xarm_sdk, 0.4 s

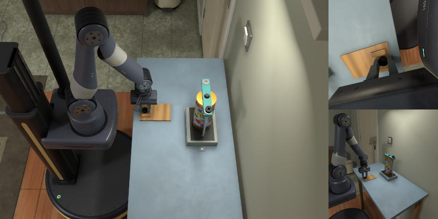R 301 66 25, 0 0 -100, -100 -1 0, 25. Base. Camera 390 -737 1284, 0 54 -84, 100 1 1
arm.set_servo_cartesian([301.0, 66.4, 24.9, -179.9, 0.1, -89.4])
arm.set_gripper_position(191)
base.move(0.0, 0.0, 0.0)

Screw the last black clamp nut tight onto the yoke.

arm.set_servo_cartesian([308.8, 66.0, 64.2, -180.0, 0.1, -88.6])
arm.set_gripper_position(119)
